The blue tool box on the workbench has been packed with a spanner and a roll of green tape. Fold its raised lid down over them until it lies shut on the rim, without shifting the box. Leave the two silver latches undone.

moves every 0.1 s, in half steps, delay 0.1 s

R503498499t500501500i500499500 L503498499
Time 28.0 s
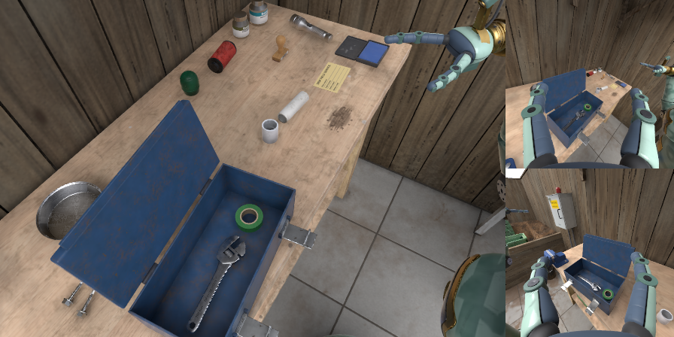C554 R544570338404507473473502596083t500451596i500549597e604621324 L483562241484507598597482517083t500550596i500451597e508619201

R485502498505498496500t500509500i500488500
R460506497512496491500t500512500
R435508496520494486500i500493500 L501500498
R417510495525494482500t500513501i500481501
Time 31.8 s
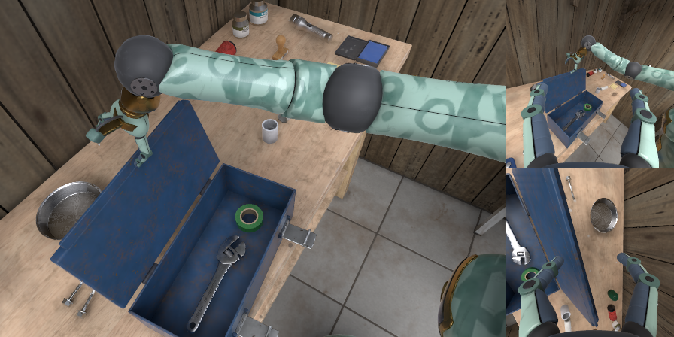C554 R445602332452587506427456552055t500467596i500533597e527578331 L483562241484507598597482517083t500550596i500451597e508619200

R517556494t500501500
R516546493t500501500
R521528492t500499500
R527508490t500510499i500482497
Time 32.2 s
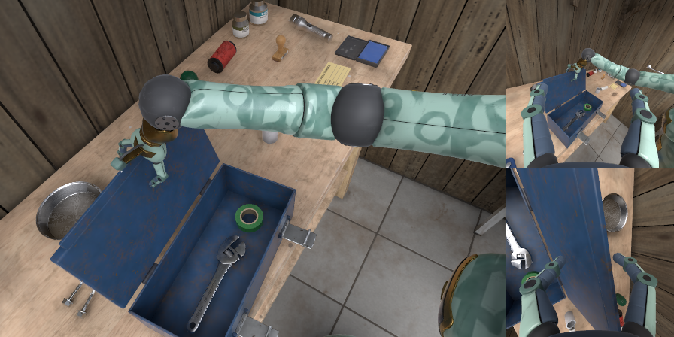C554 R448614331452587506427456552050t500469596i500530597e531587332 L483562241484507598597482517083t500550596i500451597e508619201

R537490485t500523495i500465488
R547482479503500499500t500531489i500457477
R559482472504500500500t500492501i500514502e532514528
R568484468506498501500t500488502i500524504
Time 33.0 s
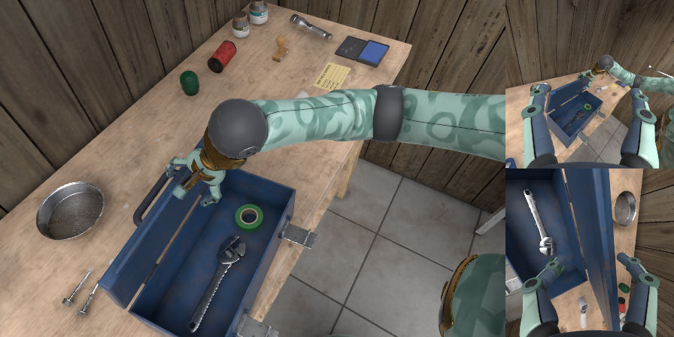C554 R471612319450586512427451547055t500468597i500534597e545595341 L483562241484507598597482517083t500550596i500451597e508619200

R572546466512496503500
R566556467512496503500t500501500
R557564471512498503500
R548568475511498502500
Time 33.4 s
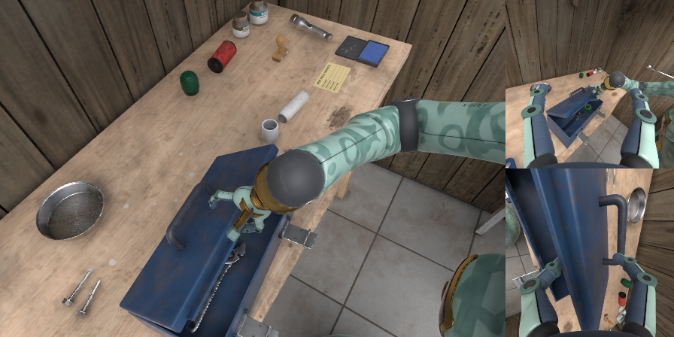C554 R485622312448583518427445540049t500470596i500529597e554603342 L483562241484507598597482517083t500550596i500451597e508619200

R540574480509498501500t500501501e535526493
R534576483508498502500
R525564489
R516548493502498501500t500502500
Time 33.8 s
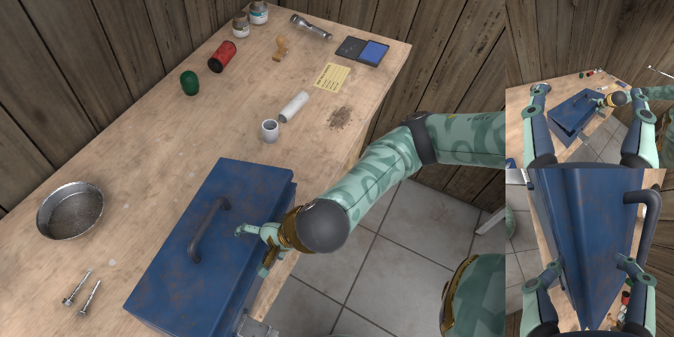C554 R493638308446581523427442536049t500469597i500529597e562610340 L483562241484507598597482517083t500550596i500451597e508619200

R510536494
R509530496
R509524496t500503500
R508520498
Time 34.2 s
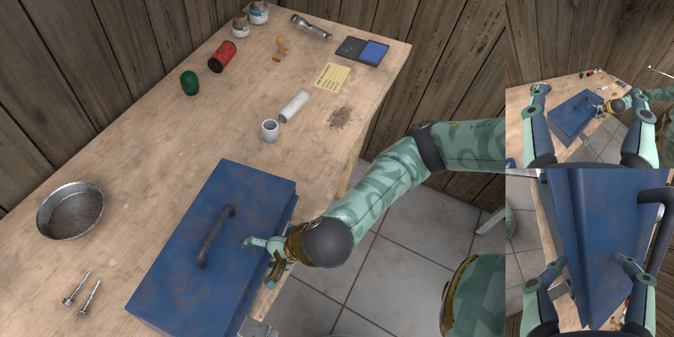C554 R495646307446581523427441535049t500470597i500529597e566613338 L483562241484507598597482517083t500550596i500451597e508619200

R507510500t500503499
Rt500500499
Rt500498500
hold
hold
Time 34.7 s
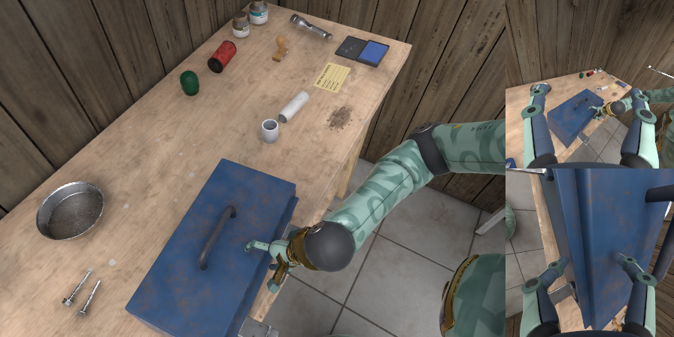C554 R496648307446581523427441535048t500471596i500529597e567614338 L483562241484507598597482517083t500550596i500451597e508619200

hold
R500498500
hold
R500498500
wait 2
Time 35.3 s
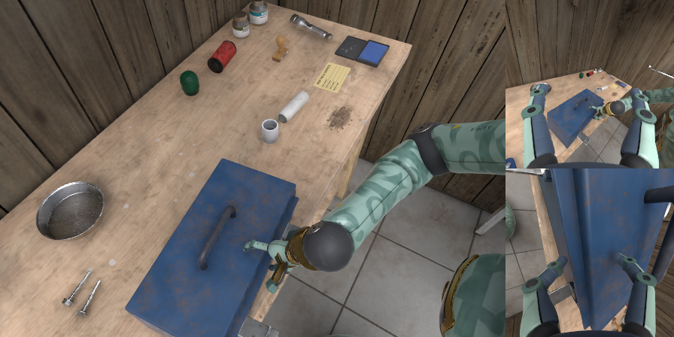C554 R495648307446581523427441535048t500470597i500529597e567613338 L483562241484507598597482517083t500550596i500451597e508619200

hold
R511500497t500488500i500512500
R518498492502502501500t500482501i500520500
R525486489t500484500
R525472489499500497500t500490499
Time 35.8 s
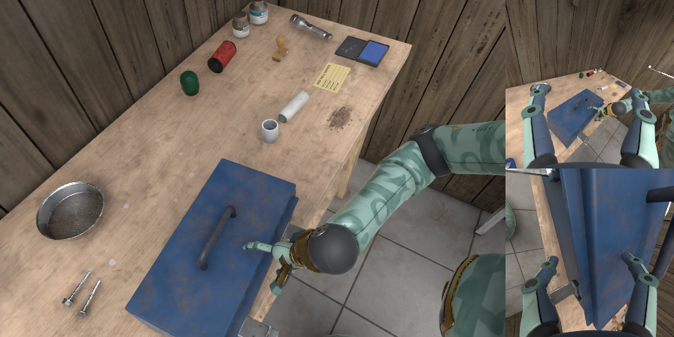C554 R497648306446581524427441535068t500460598i500539598e568614337 L483562241484507598597482517083t500550596i500451597e508619200

R517454494499500495500e488486512
R507440500497500493500
R502430501496500491500
R501424498494500490500
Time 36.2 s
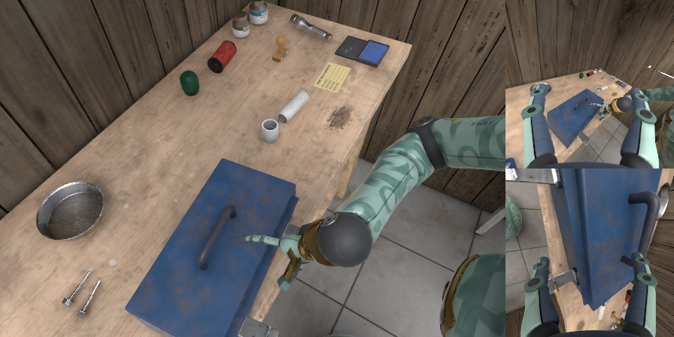C554 R500638305449583522425445536083t500450597i500549597e566612339 L483562241484507598597482517083t500550596i500451597e508619201

R501430498494500490500
R503446499496500491500
R503468502
hold
